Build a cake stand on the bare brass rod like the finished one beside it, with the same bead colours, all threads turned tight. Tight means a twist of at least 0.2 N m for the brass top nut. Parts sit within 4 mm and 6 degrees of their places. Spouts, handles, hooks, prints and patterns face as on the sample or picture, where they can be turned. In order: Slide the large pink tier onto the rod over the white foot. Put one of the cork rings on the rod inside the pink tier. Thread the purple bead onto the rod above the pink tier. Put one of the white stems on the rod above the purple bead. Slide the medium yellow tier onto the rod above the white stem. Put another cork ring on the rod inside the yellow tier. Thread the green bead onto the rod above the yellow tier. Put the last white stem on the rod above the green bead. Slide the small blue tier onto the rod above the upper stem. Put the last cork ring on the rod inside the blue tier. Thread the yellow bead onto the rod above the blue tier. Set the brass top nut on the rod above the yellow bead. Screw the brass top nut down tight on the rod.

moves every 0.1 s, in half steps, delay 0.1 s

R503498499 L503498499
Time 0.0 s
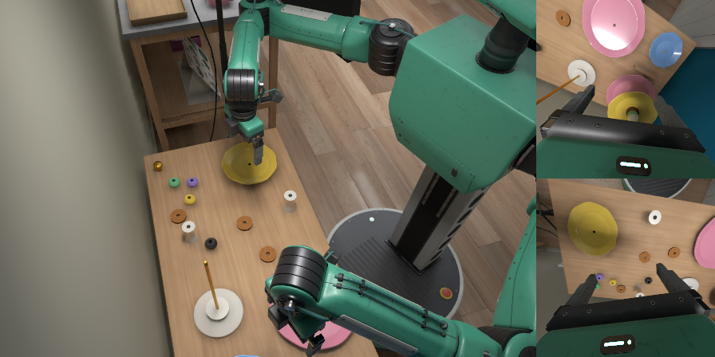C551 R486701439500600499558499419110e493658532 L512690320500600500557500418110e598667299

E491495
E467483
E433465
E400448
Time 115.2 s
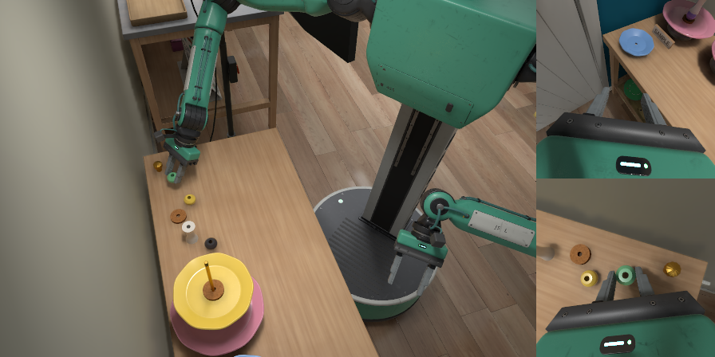C551 R427747449464585462428500570036e467645542 L584731355470570435409500542059e687691355

R523440460500494500500
R531440444500490500500
R538444432500488500500
R543446425500488500500
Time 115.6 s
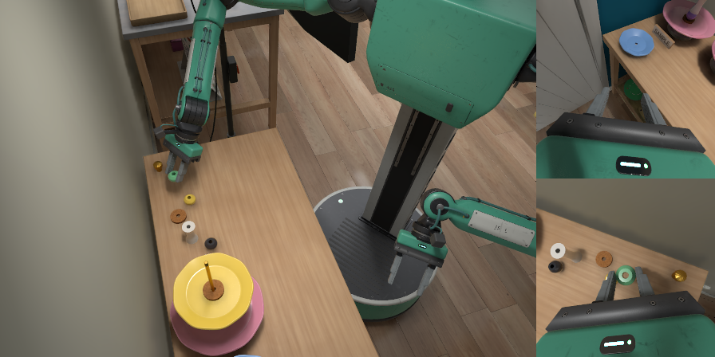C551 R433732437466585460424500565036e466643541 L584731355470570435409500542059e687691355

R545444422499488502500
R543442421499486502500
R544444419500486500500
R545444422498488499500
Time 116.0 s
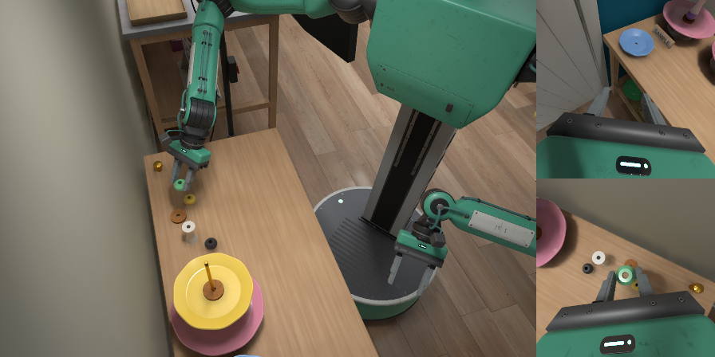C551 R441722422470585457418500558036e464646536 L584731355470570435409500542059e687691355

R545444422500488500500
R545444422500486500500
R543444421500486500500
R543444421500486500500e485508429
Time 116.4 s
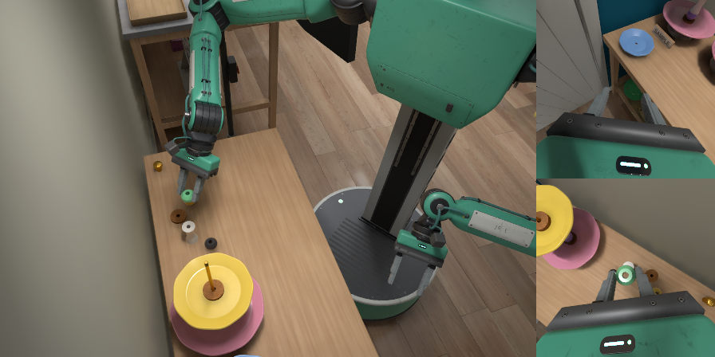C551 R452709402475585454412500548036e460651520 L584731355470570435409500542059e687691355

R543442421500486500500
R545442422500488500500
R544444424498488499500
R545444422497486501500
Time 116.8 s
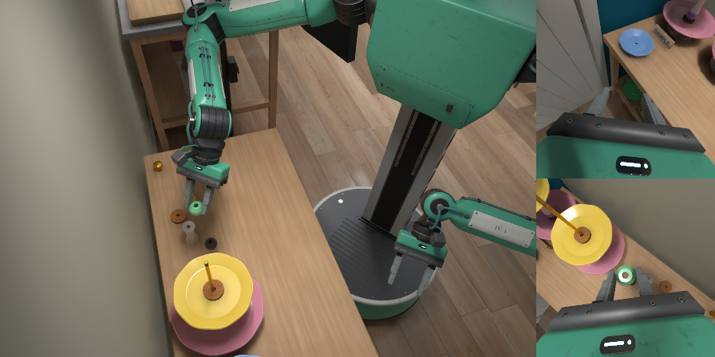C551 R460698387479585452408501540036e458651508 L584731355470570435409500542059e687691355

R544444424499486502500
R543444425500488500500
R541448429500488500500
R534454439499490502500
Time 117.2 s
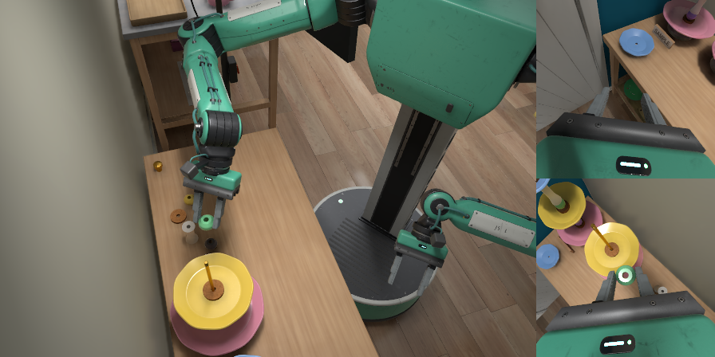C551 R470686370484585450405501531036e457651491 L584731355470570435409500542059e687691355

R528462451499492502500
R521474468500494500500
R512484481
R505492494
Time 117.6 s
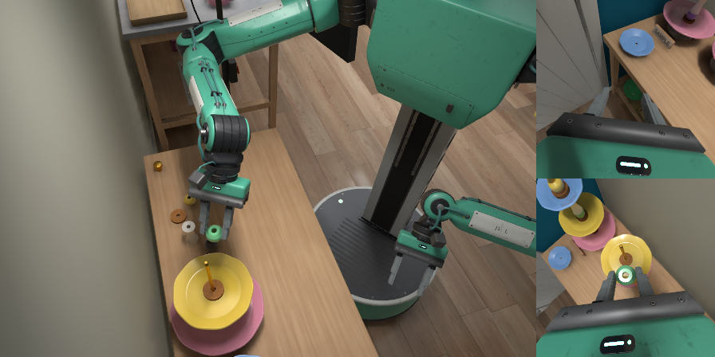C551 R475679360487585449403500525036e459649477 L584731355470570435409500542059e687691355

hold
hold
hold
R502498501
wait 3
